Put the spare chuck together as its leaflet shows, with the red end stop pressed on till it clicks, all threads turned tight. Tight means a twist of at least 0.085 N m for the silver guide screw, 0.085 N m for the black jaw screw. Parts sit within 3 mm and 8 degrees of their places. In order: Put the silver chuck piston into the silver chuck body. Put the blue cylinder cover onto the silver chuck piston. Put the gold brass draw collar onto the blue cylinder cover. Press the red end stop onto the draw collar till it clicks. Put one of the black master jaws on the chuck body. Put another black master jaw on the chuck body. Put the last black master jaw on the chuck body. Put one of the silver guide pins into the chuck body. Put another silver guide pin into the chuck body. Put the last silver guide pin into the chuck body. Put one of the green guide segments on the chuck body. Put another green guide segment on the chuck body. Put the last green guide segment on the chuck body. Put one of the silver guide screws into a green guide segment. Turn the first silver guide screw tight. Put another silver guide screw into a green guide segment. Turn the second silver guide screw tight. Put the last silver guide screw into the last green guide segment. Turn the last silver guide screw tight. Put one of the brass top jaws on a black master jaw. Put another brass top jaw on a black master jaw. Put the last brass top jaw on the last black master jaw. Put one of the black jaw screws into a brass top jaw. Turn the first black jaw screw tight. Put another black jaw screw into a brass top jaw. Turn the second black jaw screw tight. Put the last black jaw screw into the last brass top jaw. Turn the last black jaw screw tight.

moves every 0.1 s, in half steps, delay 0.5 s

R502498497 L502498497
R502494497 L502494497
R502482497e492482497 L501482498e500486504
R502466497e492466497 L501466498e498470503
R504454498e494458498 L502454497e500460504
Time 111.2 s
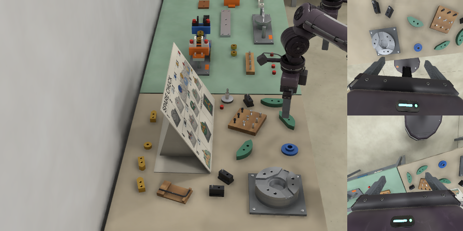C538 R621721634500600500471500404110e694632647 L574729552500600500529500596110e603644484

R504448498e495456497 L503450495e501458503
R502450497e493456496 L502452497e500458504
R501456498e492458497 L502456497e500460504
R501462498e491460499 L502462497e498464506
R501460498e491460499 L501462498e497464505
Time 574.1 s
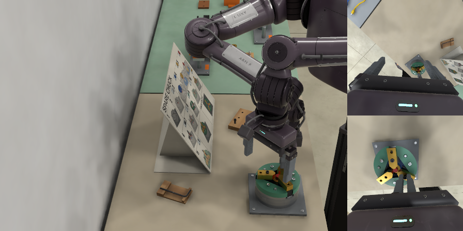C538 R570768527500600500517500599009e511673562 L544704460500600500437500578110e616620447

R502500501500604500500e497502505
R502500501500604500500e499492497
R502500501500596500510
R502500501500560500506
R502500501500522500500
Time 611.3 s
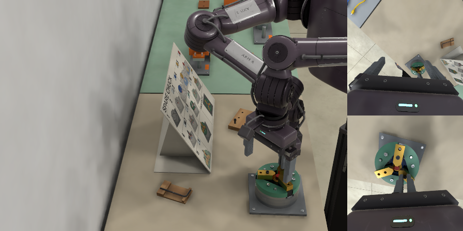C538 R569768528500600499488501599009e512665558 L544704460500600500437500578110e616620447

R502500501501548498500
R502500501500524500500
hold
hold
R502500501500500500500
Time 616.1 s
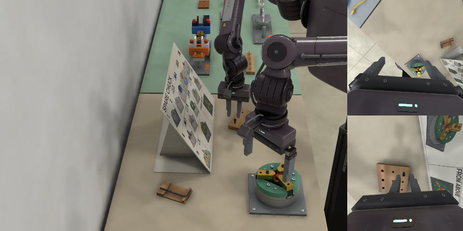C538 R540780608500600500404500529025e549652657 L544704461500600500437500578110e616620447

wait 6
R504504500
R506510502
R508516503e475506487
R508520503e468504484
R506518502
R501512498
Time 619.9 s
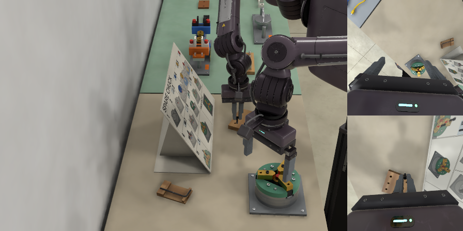C538 R541770587500600500400500491009e536658649 L544704460500600500437500578110e616620447

R530474408502448501500
R543472411500448500500e453502366
R553470417498450499500e463470358
R556472420500450500500e479454347
R562478418500448500500e495444345
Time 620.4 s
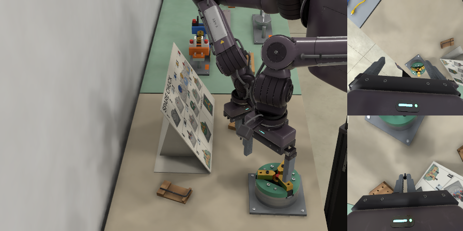C538 R542765561500600500414500448009e517669628 L544704460500600500437500578110e616619447

R563484417500448500500e516444349
R560490417500450500500e529464369
R556498424500454500500e533490396
R550506437498460499500e531504422
R536512454498470499500
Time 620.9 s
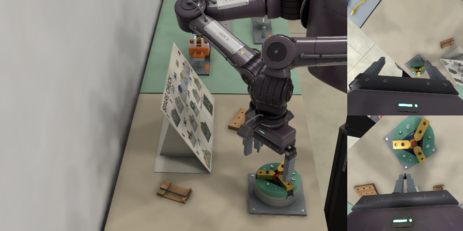C538 R555757535500600500454500411009e505663581 L544704460500600500437500578110e616620447

R523518472498482499500
R510518488498492499500
R503514499
R501506503
R501502503
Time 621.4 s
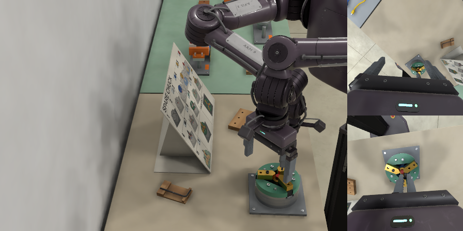C538 R568758515500600501493501400009e514660553 L544704460500600500437500578110e616620447

hold
hold
R502498501
hold
hold
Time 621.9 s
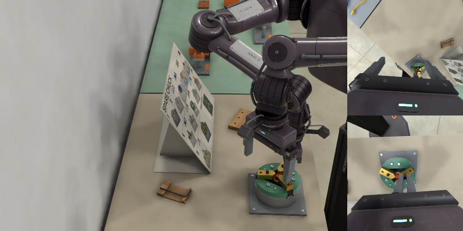C538 R570761513500600500497500400009e515662551 L544704460500600500437500578110e616620447

R501498503
hold
hold
hold
hold
R501500503500498500500
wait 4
R499502502
R496504502
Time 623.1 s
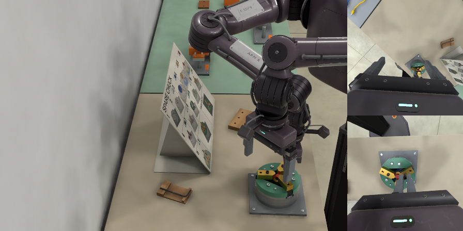C538 R569761513500600500498500400009e515662551 L544704460500600500437500578110e616620447

R496504502
R499506502
R501508503
R502508501
R502508501
R502510501
R502510501
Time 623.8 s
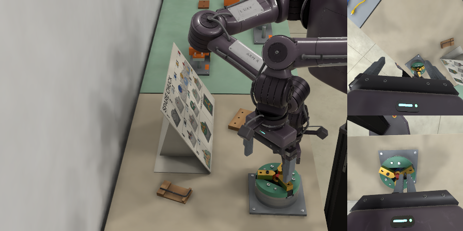C538 R568762513500600500498500400009e514662552 L544704460500600500437500578110e616620447

R501508503
R501508503
R502510501
R502510501
hold
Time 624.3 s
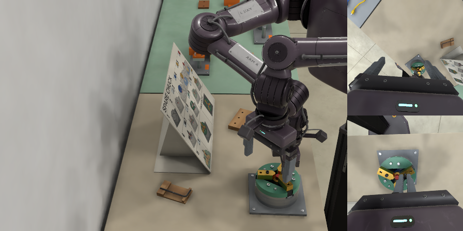C538 R568765513500600500498500400009e515663552 L544704460500600500437500578110e616620447

R503500502
hold
hold
hold
hold
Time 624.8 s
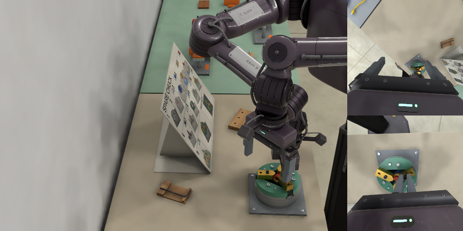C538 R568768513500600500498500400009e515665551 L544704460500600500437500578110e616620447

R503500502
hold
R503500502
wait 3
R503500502500544500500
R503500502500588500500
R503500502500600500500
R502500501500602500500
R502500501500602500500e497504505
R503500502500602500500e501498498
R503500502500602500500e501498498
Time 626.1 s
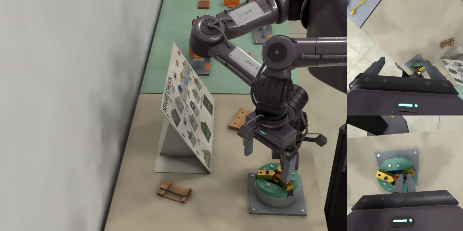C538 R569768513500600500484500401009e515666552 L544704460500600500437500578110e616620447

R503500502500602500500e497496501
R503500502500600500500
R503500502500600500500e500500500
R503500502498602499500e498498503
R503500502498602499500e499496502
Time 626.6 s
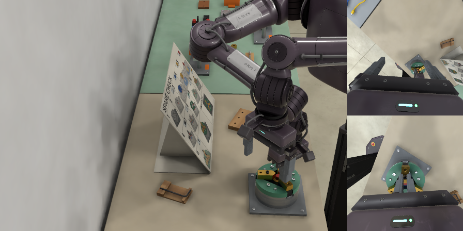C538 R568768513499600500405499467009e515670553 L544704460500600500437500578110e616620447

R503500502500602500500e501500498
R503500502501600498500
R503500502499600497500e501500503
R503500502498602499500
R504500500500602500500e501500498
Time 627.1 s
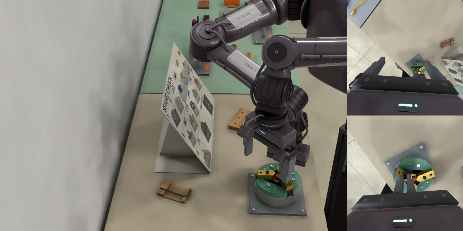C538 R568768513499600500420500561009e515670553 L544704460500600500437500578110e616620447

R504500500500602500500e500494496
R504500500500600500500
R504500500500600500500e500502500
R504502500498602499500e500498500
R504502500498602499500e496494502
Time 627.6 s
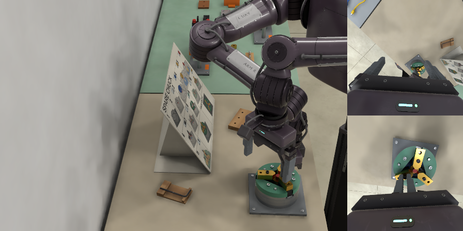C538 R568768514500600500506500600009e515671554 L544704460500600500437500578110e616620447

R503500499499600497500e499496502
R503502499501600498500
R503500499500602500500
R503502502500594500510e500524512
R502502501500560500506
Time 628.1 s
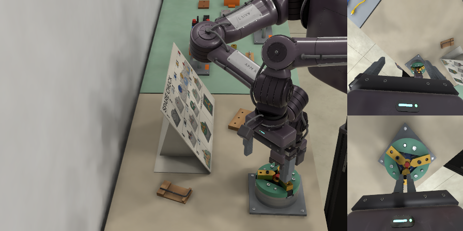C538 R568768514499600500586501551009e515670553 L544704460500600500437500578110e616620447

R502500501500522500500
hold
R501500503500494500500
R501500503500456500500
R499498502500416500500e498476492
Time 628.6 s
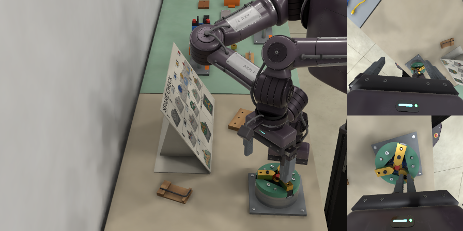C538 R569768513499600500593501463009e515675555 L544704460500600500437500578110e616620447

R502498501500402500500
R502498501500398500500
R502498501500398500500e503472488
R502498501500398500500
R501498503500398500500
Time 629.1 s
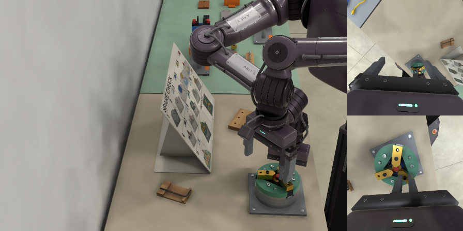C538 R569768513500600500598500481015e515672554 L544704460500600500437500578110e616620447

R501500503500398500500e506472487
R502500501500398500500
R502498501500398500500e507468485
R502498504500398500500
R502498504500398500500
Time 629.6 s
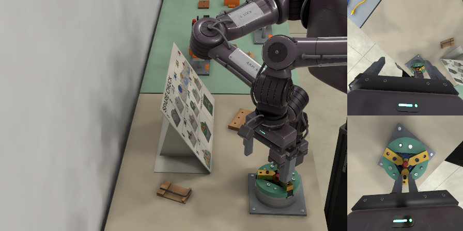C538 R569768513500600500570500571015e515665551 L544704460500600500437500578110e616620447

R502498501500398500500e514464483
R500498500500398500500
R502498501500398500500
R501500503500398500500
R501500503500398500500e517468485
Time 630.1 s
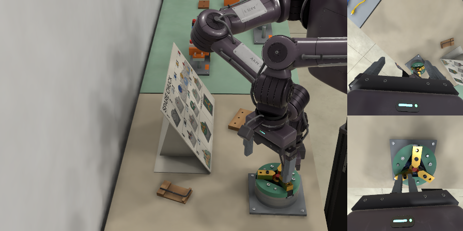C538 R569768514500600500479500598015e518657546 L544704460500600500437500578110e616620447

R501498503500398500500
R502498501500398500500e504490498
R502498501500398500500
R501498503500400500500e499500502
R502498501500400500500e495500504
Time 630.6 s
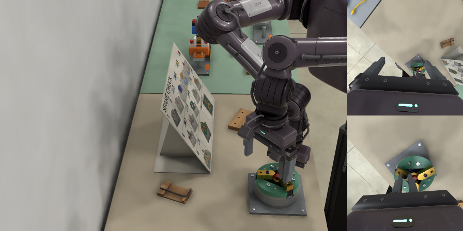C538 R569768513499600500407499536015e523648541 L544704460500600500437500578110e616620447

R502500501501398498500e495500504
R502498501500396500500e495502504
R502498504500398500500e500498500
R502500504500398500500e500498500
R502500501500398500500e500498500
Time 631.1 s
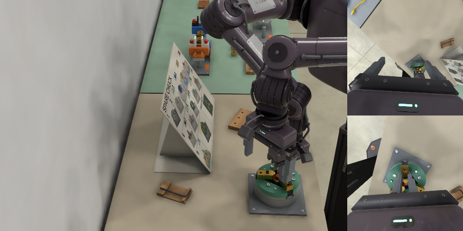C538 R569768513499600500413499450015e524646540 L544704460500600500437500578110e616620447

R499500502500406500485
R499498502500440500500
R502498501500478500500
R502498501500496500500
hold
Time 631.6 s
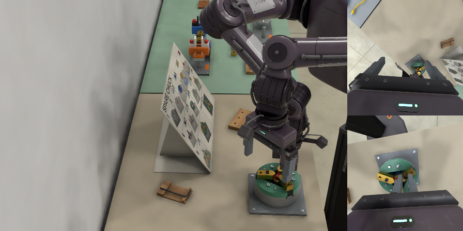C538 R569768514500600500504500400015e524645540 L544704460500600500437500578110e616620447

R501500503500500500500
hold
hold
hold
hold
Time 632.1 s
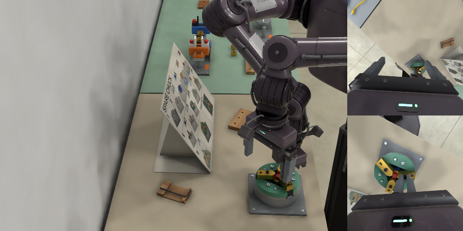C538 R569768513500600500540500408008e525643539 L544704460500600500437500578110e616620447

R501500503500546500500
R501500503500592500500
R501500503500606500500
R502500501500606500500
R501500503500606500500
R501500503499606502500
R502500501499606502500
R502500501500606500500e488528516 Le493502503
R502500501498606499500
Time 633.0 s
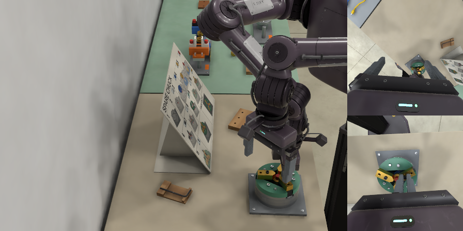C538 R569768513500600500476500403008e521651543 L544704460500600500437500578110e616620447

R502500501498608499500
R502500501500608500500
R503500502500606500500
R503500502500606500500e493526515
R503500502500606500500
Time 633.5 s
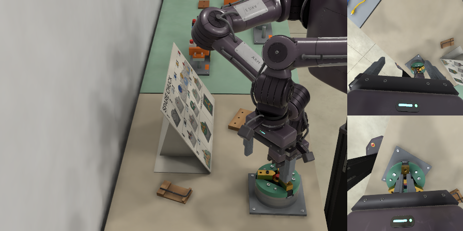C538 R568768513500600500408500461008e517658547 L544704460500600500437500578110e616620447

R503500502500606500500
R503500502500606500500
R503500502500606500500e499502502
R502500501500606500500e497494501
R503500499500606500500e500500500
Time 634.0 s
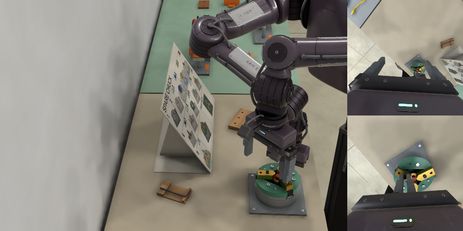C538 R568768513500600500426500567008e515668552 L544704460500600500437500578110e616620447

R503500499500608500500e501500498
R502500501500608500500
R502500501500606500500e499500502
R502500501500606500500e501498498
R502500501500606500500e500498500
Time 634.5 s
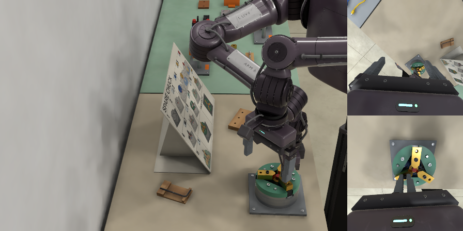C538 R568768514500600500509500600008e514670554 L544704460500600500437500578110e616620447

R502500501498606499500e499496502
R502500501500600500510
R502500501500562500507
R500500500500524500500
hold
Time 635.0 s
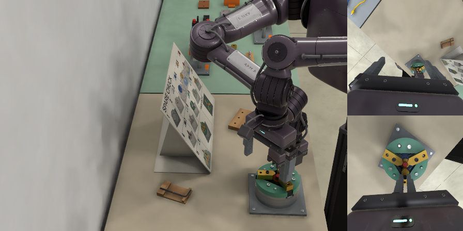C538 R568768514500600500590500543008e515671554 L544704460500600500437500578110e616620447

R502500501500494500500
R503498502499454502500
R502498504499414502500e498474492
R502498501500398500500
R502498501500396500500
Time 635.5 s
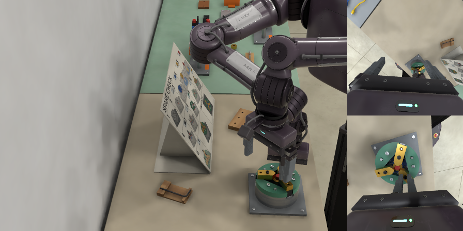C538 R568768513500600500597500474015e514673554 L544704460500600500437500578110e616620447

R501500503500394500500e503468488
R502498501500394500500
R502498501500396500500
R502498504500396500500e507470485 Le496502502
R501498503500394500500
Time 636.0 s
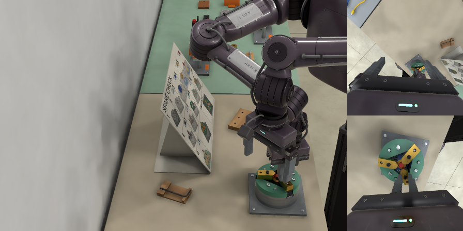C538 R568768513499600500596501528015e515669552 L544704460500600500437500578110e616620447

R502498501500394500500
R502500501500396500500e514468483
R501500503500396500500
R502498501500396500500
R502498501500396500500
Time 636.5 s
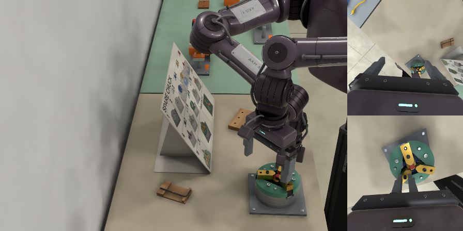C538 R568768514500600500516500599015e517658548 L544704460500600500437500578110e616620447

R501498503500394500500e522464481
R501498503500394500500
R502498501500394500500e505490496
R502498501500396500500e495504504
R501500503498396499500e499500502
